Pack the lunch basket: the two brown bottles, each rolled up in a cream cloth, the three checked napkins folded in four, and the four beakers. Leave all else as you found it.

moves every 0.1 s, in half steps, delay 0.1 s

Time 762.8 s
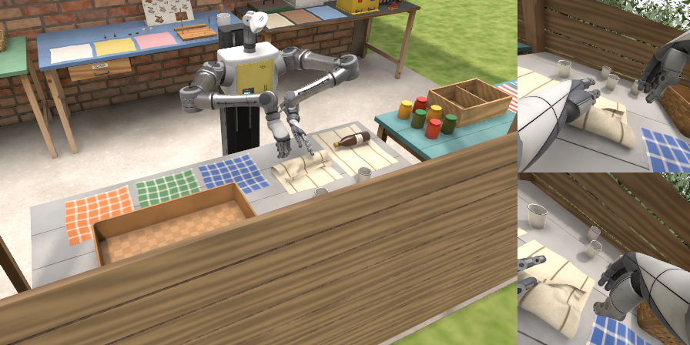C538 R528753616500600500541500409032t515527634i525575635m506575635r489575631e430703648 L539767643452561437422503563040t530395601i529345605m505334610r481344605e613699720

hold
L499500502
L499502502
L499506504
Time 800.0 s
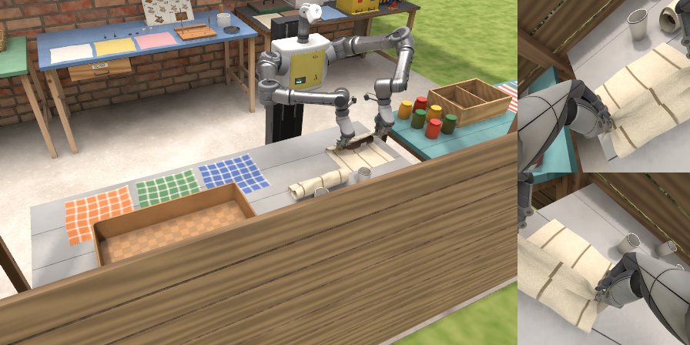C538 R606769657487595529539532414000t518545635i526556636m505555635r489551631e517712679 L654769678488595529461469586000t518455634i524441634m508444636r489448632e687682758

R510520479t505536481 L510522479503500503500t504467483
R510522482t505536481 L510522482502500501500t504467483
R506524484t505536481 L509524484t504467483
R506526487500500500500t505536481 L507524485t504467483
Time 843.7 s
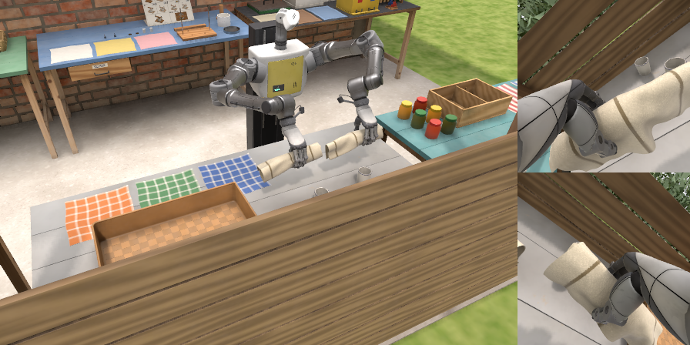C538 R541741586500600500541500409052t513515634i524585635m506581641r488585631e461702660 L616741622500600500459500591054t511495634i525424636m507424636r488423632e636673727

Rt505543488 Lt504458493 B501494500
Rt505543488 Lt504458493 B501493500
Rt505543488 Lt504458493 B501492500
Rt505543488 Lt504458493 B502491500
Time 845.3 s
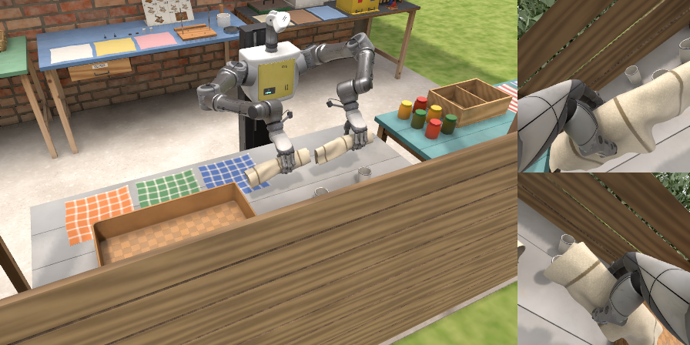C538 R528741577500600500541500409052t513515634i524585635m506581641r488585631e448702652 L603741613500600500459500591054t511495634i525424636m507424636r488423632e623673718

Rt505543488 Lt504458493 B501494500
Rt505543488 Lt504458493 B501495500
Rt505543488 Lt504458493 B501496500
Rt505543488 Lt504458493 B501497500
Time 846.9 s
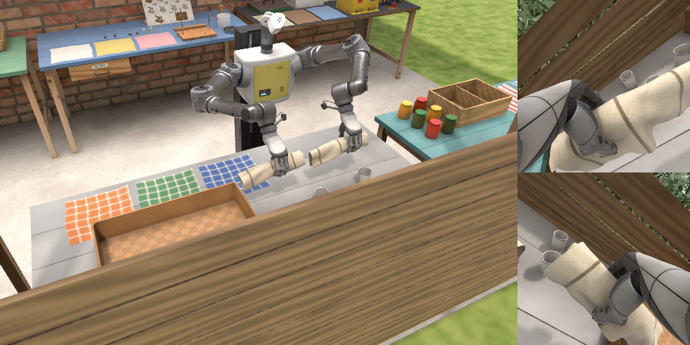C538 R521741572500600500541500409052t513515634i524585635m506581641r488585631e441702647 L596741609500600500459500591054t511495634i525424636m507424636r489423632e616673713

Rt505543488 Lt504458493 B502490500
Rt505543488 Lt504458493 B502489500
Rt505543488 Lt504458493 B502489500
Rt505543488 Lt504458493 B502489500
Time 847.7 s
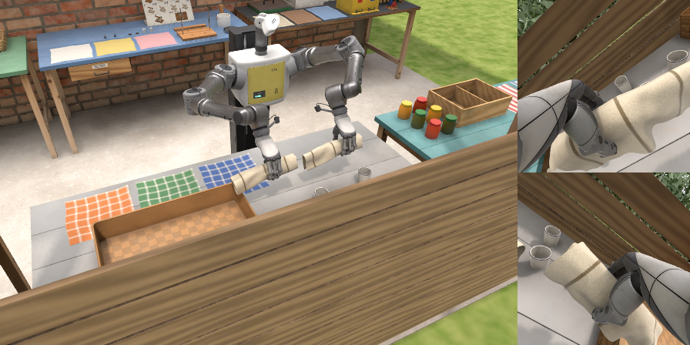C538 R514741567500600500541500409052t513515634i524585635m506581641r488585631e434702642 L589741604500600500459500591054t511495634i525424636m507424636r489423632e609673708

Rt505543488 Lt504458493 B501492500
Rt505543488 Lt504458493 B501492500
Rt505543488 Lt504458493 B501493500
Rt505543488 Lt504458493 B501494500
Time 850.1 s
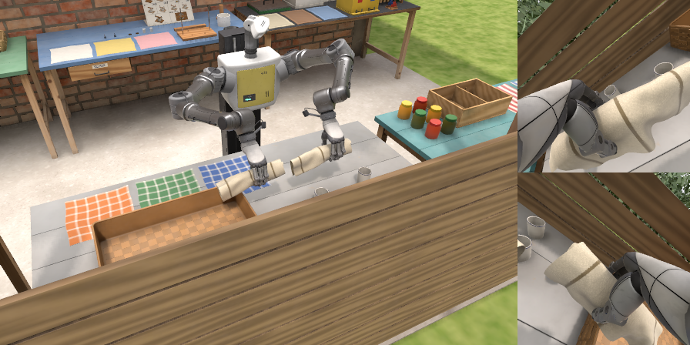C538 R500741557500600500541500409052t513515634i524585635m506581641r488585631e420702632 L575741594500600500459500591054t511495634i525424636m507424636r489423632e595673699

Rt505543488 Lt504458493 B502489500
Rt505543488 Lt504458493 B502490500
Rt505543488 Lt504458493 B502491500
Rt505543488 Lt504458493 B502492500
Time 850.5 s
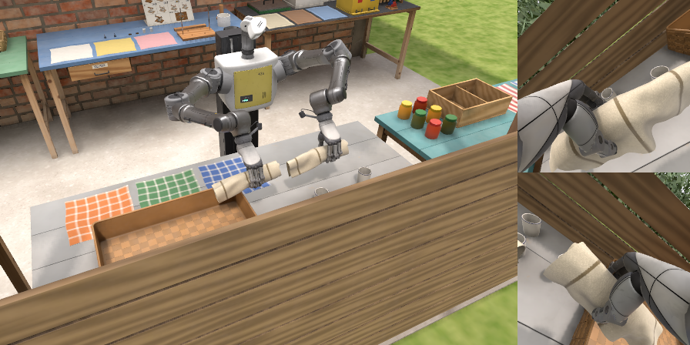C538 R497741555500600500541500409052t513515634i524585635m506581641r488585631e417702630 L572741592500600500459500591054t511495634i525424636m507424636r489423632e592673696

Rt505543488 Lt504458493 B501493500
Rt505543488 Lt504458493 B501494500
Rt505543488 Lt504458493 B501495500
Rt505543488 Lt504458493 B501495500
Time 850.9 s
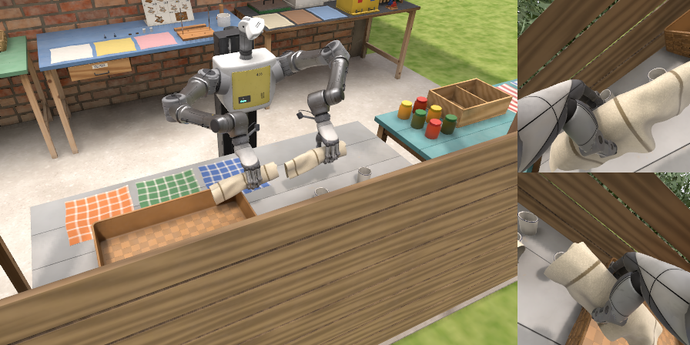C538 R495741554500600500541500409052t513515634i524585635m506581641r488585631e415702628 L570741590500600500459500591054t511495634i525424636m507424636r489423632e590672695

Rt505543488 Lt504458493
Rt505543488 Lt504458493
Rt505543488 Lt504458493 B500499500
Rt505543488 Lt504458493
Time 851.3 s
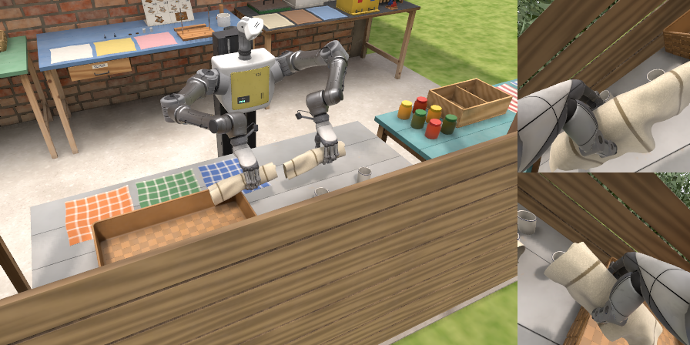C538 R494741553500600500541500409052t513515634i524585635m506581641r488585631e414702628 L569741590500600500459500591054t511495634i525424636m507424636r489423632e589672694

Rt505543488 Lt504458493 B501498500
Rt505543488i500489499 Lt504458493 B501497500
Rt505543488 Lt504458493 B501495500
Rt505543488 Lt504458493 B501494500
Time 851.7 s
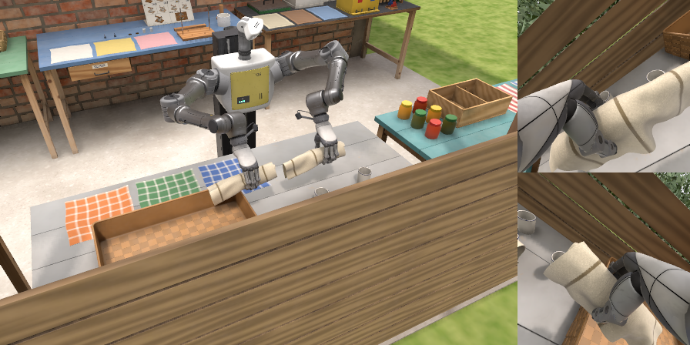C538 R493741552500600500541500409051t513515634i524585635m506581641r488585631e413702627 L568741589500600500459500591054t511495634i525424636m507424636r489423632e588673693

Rt505543488 Lt504458493 B501493500
Rt505543488 Lt504458493 B501492500
Rt505543488 Lt504458493 B502491500
Rt505543488 Lt504458493 B502490500
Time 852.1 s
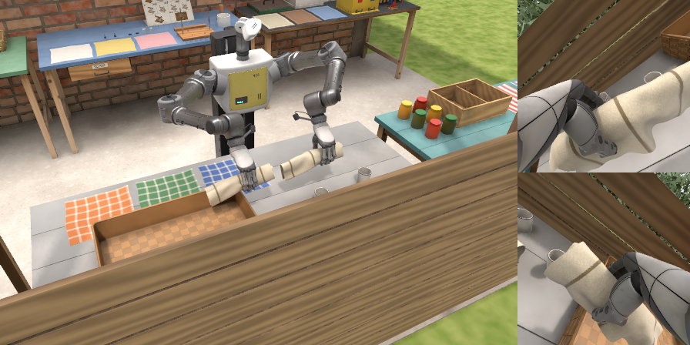C538 R490741551500600500541500409051t513515634i524585636m506581641r488585631e410702625 L565741587500600500459500591054t511495634i525424636m507424636r489423632e585673692

Rt505544488 Lt504458493 B502490500
Rt505544488 Lt504458493 B502490500
Rt505544488 Lt504458493 B502489500
Rt505544488 Lt504458493 B502489500
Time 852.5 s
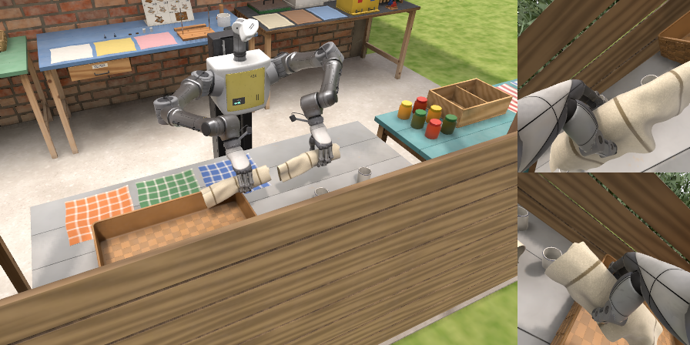C538 R487741548500600500541500409051t513515634i524585636m506581641r488585631e407702623 L562741585500600500459500591054t511495634i525424636m507424636r489423632e582672689

Rt505544488 Lt504458493 B502489500
Rt505544488 Lt504458493 B502489500
Rt505544488 Lt504458493 B502489500
Rt505544488 Lt504458493 B502490500
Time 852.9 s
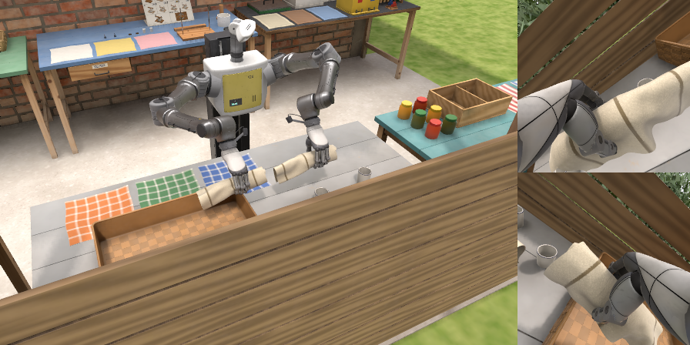C538 R483741545500600500541500409051t513515634i524585636m506581641r488585631e403702620 L558741582500600500459500591054t511495634i525424636m507424636r489423632e578673687

Rt505544488 Lt504458493 B502491500
Rt505544488 Lt504458493 B502491500
Rt505544488 Lt504458493 B502492500
Rt505544488 Lt504458493 B501493500
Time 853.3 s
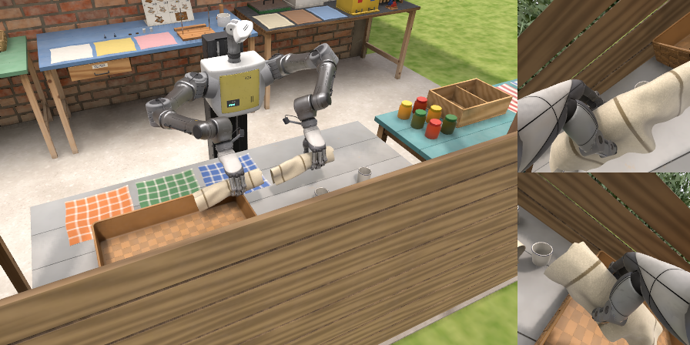C538 R480741543500600500541500409051t513515634i524585636m506581641r488585631e400702618 L555741580500600500459500591054t511495634i525424636m507424636r489423632e575673684

Rt505544488 Lt504458493 B501495500
Rt505544488 Lt504458493 B501496500
Rt505544488 Lt504458493 B501497500
Rt505544488 Lt504458493 B500497500
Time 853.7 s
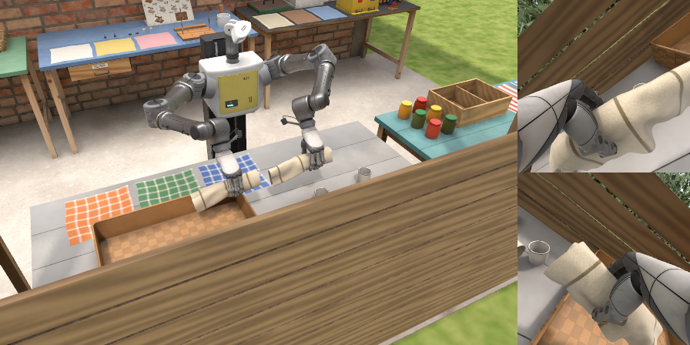C538 R478741542500600500541500409051t513515634i524585636m506581641r488585631e398702617 L553741579500600500459500591054t511495634i525424636m507424636r489423632e573672683

Rt505544488 Lt504458493
Rt505544488 Lt504458493
Rt505544488 Lt504458493 B500499500
Rt505544488 Lt504458493 B501497500
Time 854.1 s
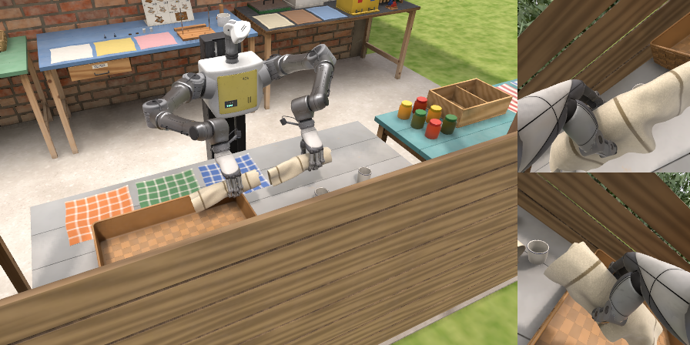C538 R478741542500600500541500409051t513515634i524585636m506581641r488585631e398702617 L553741579500600500459500591054t511495634i525424636m507424636r489423632e573672683

Rt505544488 Lt504458493 B501495500
Rt505544488 Lt504458493 B501494500
Rt505544488 Lt504458493 B501494500
Rt505544488 Lt504458493 B502493500
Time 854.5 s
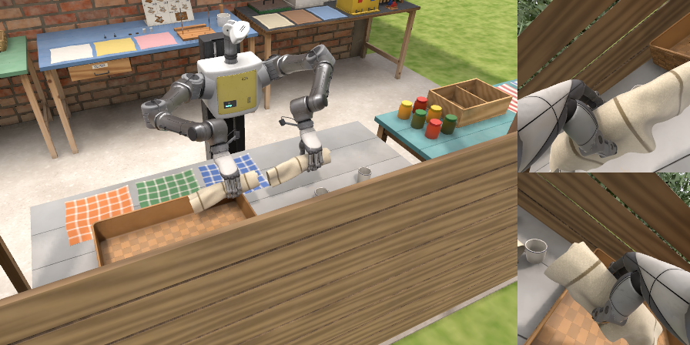C538 R476741541500600500541500409051t513515634i524585636m506581641r488585631e396702615 L551741577500600500459500591054t511495634i525424636m507424636r489423632e571673682

Rt505544488 Lt504458493 B502492500
Rt505544488 Lt504458493 B502491500
Rt505544488 Lt504458493 B502490500
Rt505544488 Lt504458493 B502489500
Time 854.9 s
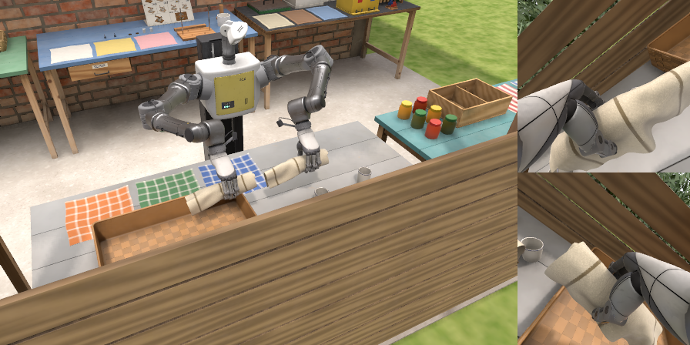C538 R473741538500600500541500409051t513515634i524585636m506581641r488585631e393702613 L548741575500600500459500591054t511495634i525424636m507424636r489423632e568673680

Rt505544488 Lt504458493 B502489500
Rt505544488 Lt504458493 B502489500
Rt505544488 Lt504458493 B502489500
Rt505544488 Lt504458493 B502489500
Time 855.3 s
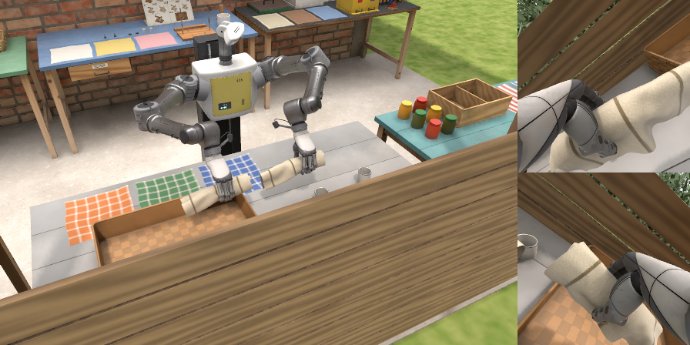C538 R469741536500600500541500409051t513515634i524585636m506581641r488585631e389702611 L544741573500600500459500591054t511495634i525424636m507424636r489423632e564672677

Rt505544488 Lt504458493 B502489500
Rt505544488 Lt504458493 B502490500
Rt505544488 Lt504458493 B502491500
Rt505544488 Lt504458493 B501491500
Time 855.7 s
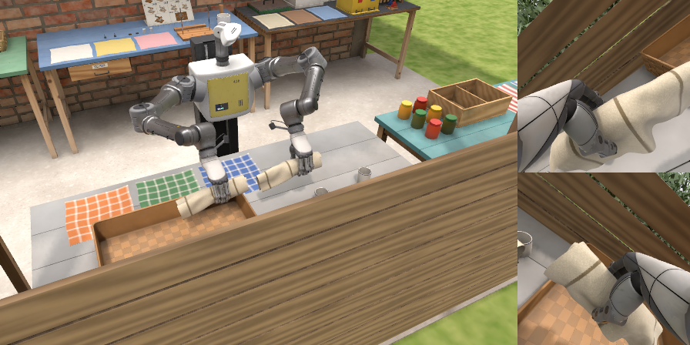C538 R466741533500600500541500409051t513515634i524585636m506581641r488585631e386702608 L541741570500600500459500591054t511495634i525424636m507424636r489423632e561673675

Rt505544488 Lt504458493 B501492500
Rt505544488 Lt504458493 B501493500
Rt505544488 Lt504458493 B502494500
Rt505544488 Lt504458493 B501495500
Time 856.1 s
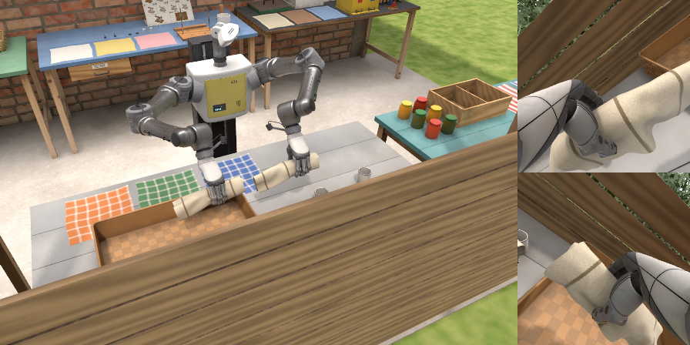C538 R463741532500600500541500409051t513515634i524585636m506581641r488585631e383702607 L538741568500600500459500591054t511495634i525424636m507424636r489423632e558672673

Rt505544488 Lt504458493 B501496500
Rt505544488 Lt504458493 B500497500
Rt505544488 Lt504458493
Rt505544488 Lt504458493
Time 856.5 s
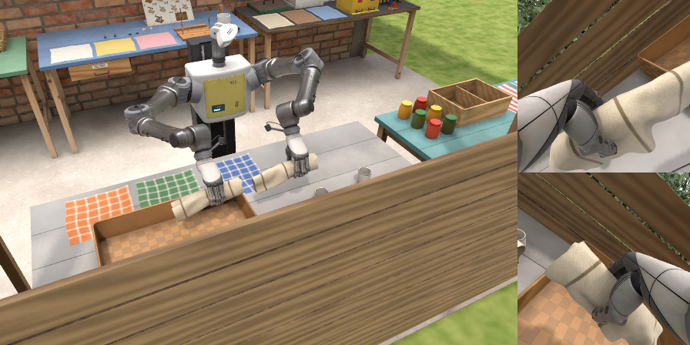C538 R462741531500600500541500409051t513515634i524585636m506581641r488585631e382702606 L537741568500600500459500591054t511495634i525424636m507424636r489423632e557672672

Rt505544488 Lt504458493 B501499500
Rt505544488 Lt504458493 B501497500
Rt505544488 Lt504458493 B501496500
Rt505544488 Lt504458493 B501495500
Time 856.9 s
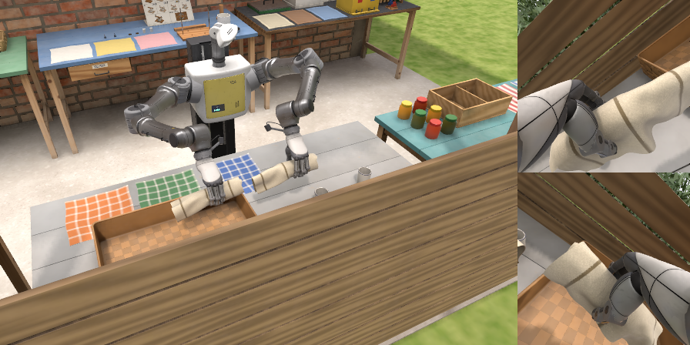C538 R462741530500600500541500409051t513515634i524585636m506581641r488585631e381702605 L537741567500600500459500591054t511495634i525424636m507424636r489423632e556673672

Rt505544488 Lt504458493 B501494500
Rt505544488 Lt504458493 B501493500
Rt505544488 Lt504458493 B501492500
Rt505544488 Lt504458493 B502491500
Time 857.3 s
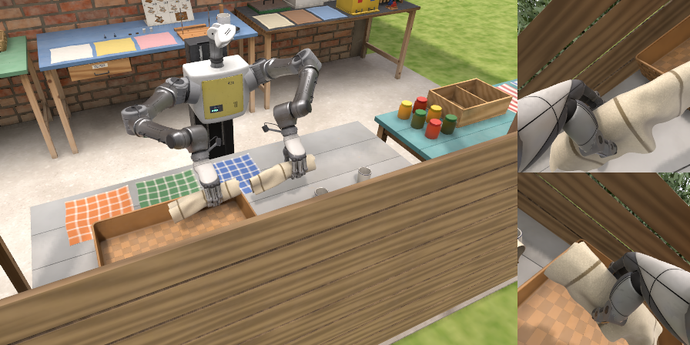C538 R459741529500600500541500409051t513515634i524585636m506581641r488585631e379702604 L534741566500600500459500591054t511495634i525424636m507424636r489423632e554672670

Rt505544488 Lt504458493 B502490500
Rt505544488 Lt504458493 B502489500
Rt505544488 Lt504458493 B502489500
Rt505544488 Lt504458493 B502489500
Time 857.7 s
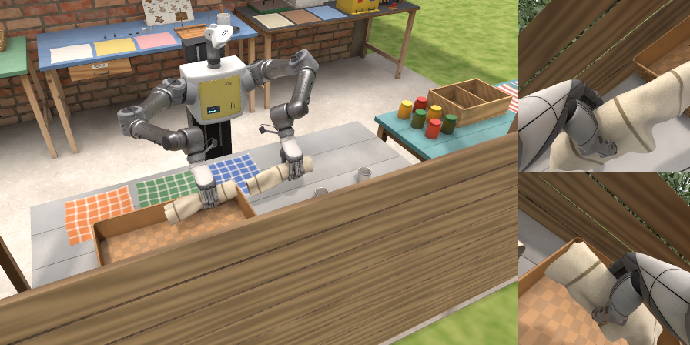C538 R455741526500600500541500409051t513515634i524585636m506581641r488585631e375702601 L530741563500600500459500591054t511495634i525424636m507424636r489423632e550673668

Rt505544488 Lt504458493 B502489500
Rt505544488 Lt504458493 B502489500
Rt505544488 Lt504458493 B502490500
Rt505544488 Lt504458493 B502490500
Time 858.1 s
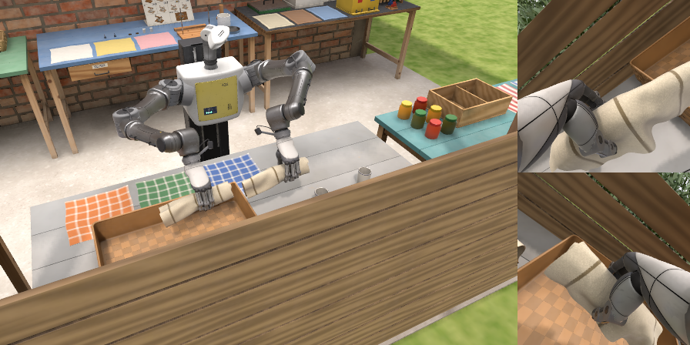C538 R452741524500600500541500409051t513515634i524585636m506581641r488585631e372702599 L527741561500600500459500591054t511495634i525424636m507424636r489423632e546673665

Rt505544488 Lt504458493 B502490500
Rt505544488 Lt504458493 B502491500
Rt505544488 Lt504458493 B502492500
Rt505544488 Lt504458493 B501493500
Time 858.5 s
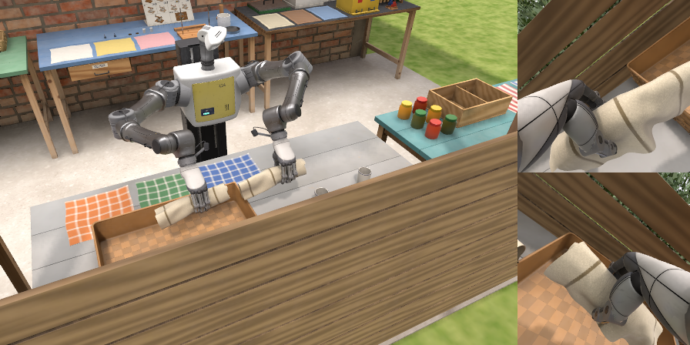C538 R448741522500600500541500409051t513515634i524585636m506581641r488585631e368702596 L523741558500600500459500591054t511495634i525424636m507424636r489423632e543673663

Rt505544488 Lt504458493 B501493500
Rt505544488 Lt504458493 B501495500
Rt505544488 Lt504458493 B501496500
Rt505544488 Lt504458493 B500497500
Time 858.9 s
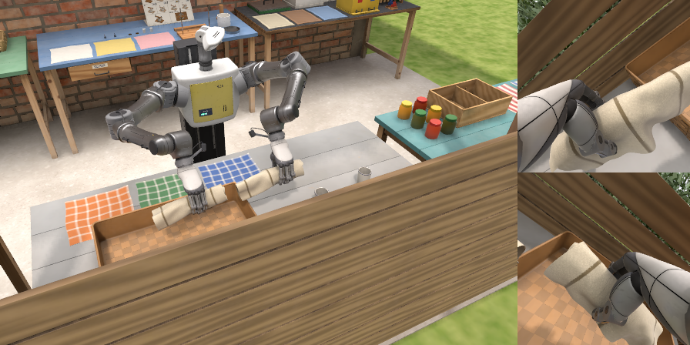C538 R447741520500600500541500409051t513515634i524585636m506581641r488585631e367702595 L521741557500600500459500591054t511495634i525424636m507424636r489423632e542672662

Rt505544488 Lt504458493
Rt505544488 Lt504458493
Rt505544488 Lt504458493
Rt505544488 Lt504458493 B501499500
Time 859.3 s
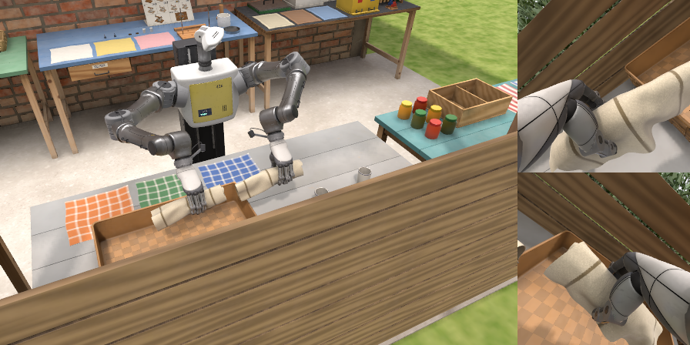C538 R446741520500600500541500409051t513515634i524585636m506581641r488585631e366702595 L521741557500600500459500591054t511495634i525424636m507424636r489423632e541672661

Rt505544488 Lt504458493 B501498500
Rt505544488 Lt504458493 B501497500
Rt505544488 Lt504458493 B500497500
Rt505544488 Lt504458493 B501497500
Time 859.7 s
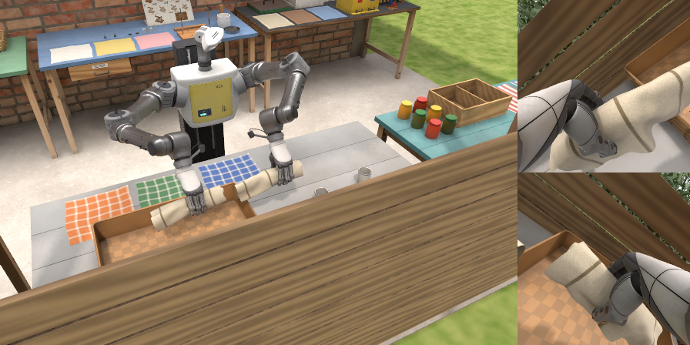C538 R445741519500600500541500409051t513515634i524585636m506581641r488585631e365702594 L520741556500600500459500591054t511495634i525424636m507424636r489423632e540673661

Rt505544488 Lt504458493 B501496500
Rt505544488 Lt504458493 B501495500
Rt505544488 Lt504458493 B501494500
Rt505544488 Lt504458493 B501494500
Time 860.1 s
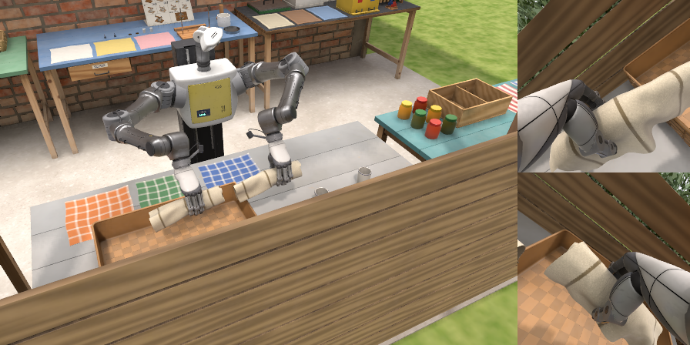C538 R444741518500600500541500409051t513515634i524585636m506581641r488585631e364702593 L519741555500600500459500591054t511495634i525424636m507424636r489423632e539673660

Rt505544488 Lt504458493 B501494500
Rt505544488 Lt504458493 B501493500
Rt505544488 Lt504458493 B501492500
Rt505544488 Lt504458493 B502492500
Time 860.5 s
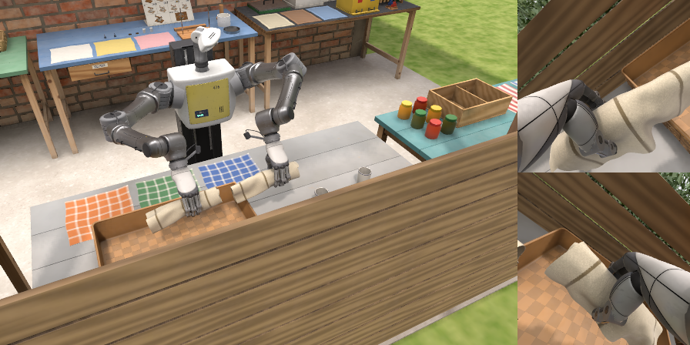C538 R442741517500600500541500409051t513515634i524585636m506581641r488585631e361702592 L517741554500600500459500591054t511495634i525424636m507424636r489423632e536672658

Rt505544488 Lt504458493 B502491500
Rt505544488 Lt504458493 B502491500
Rt505544488 Lt504458493 B502490500
Rt505544488 Lt504458493 B502490500
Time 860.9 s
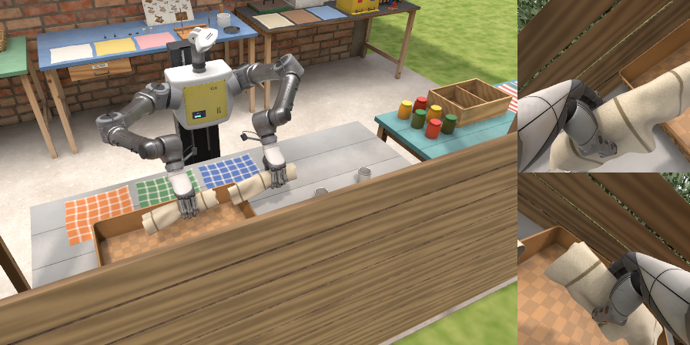C538 R438741515500600500541500409051t513515634i524585636m506581641r488585631e358702589 L513741551500600500459500591054t511495634i525424636m507424636r489423632e533673656

Rt505544488 Lt504458493 B502489500
Rt505544488 Lt504458493 B502489500
Rt505544488 Lt504458493 B502488500
Rt505544488 Lt504458493 B502488500
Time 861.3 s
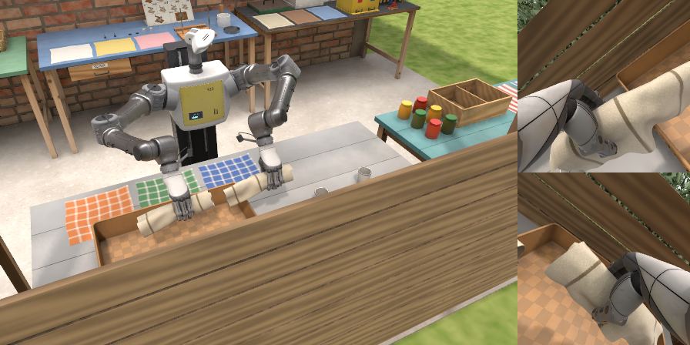C538 R435741512500600500541500409051t513515634i524585636m506581641r488585631e354702587 L509741549500600500459500591054t511495634i525424636m507424636r489423632e529672653

Rt505544488 Lt504458493 B502487500
Rt505544488 Lt504458493 B503487500
Rt505544488 Lt504458493 B503486500
Rt505544488 Lt504458493 B503486500
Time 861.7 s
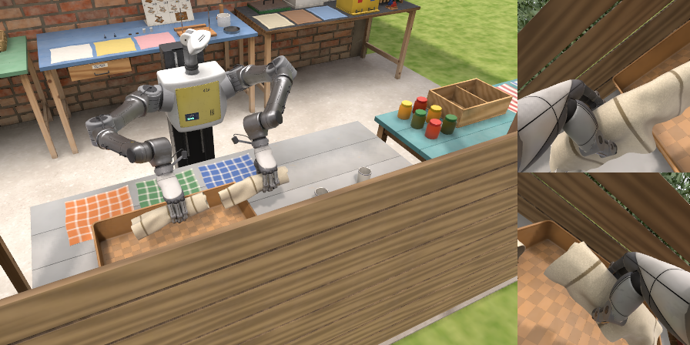C538 R430741509500600500541500409051t513515634i524585636m506581641r488585631e350702584 L505741546500600500459500591054t511495634i525424636m507424636r489423632e525673650

Rt505544488 Lt504458493 B502486500
Rt505544488 Lt504458493 B503485500
Rt505544488 Lt504458493 B503485500
Rt505544488 Lt504458493 B503484500
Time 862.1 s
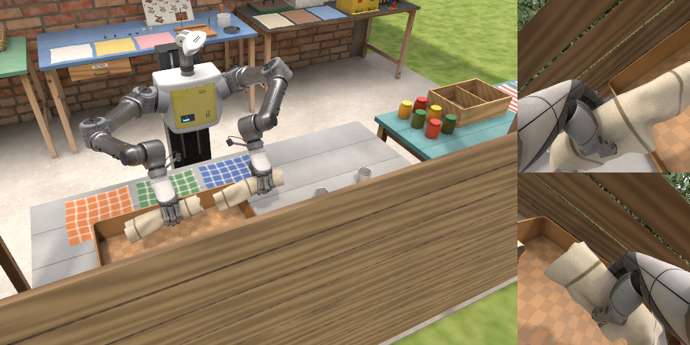C538 R425741505500600500541500409051t513515634i524585636m506581641r488585631e345702580 L500741542500600500459500591054t511495634i525424636m507424636r489423632e520672647

Rt505544488 Lt504458493 B503484500
Rt505544488 Lt504458493 B503484500
Rt505544488 Lt504458493 B503484500
Rt505544488 Lt504458493 B503483500
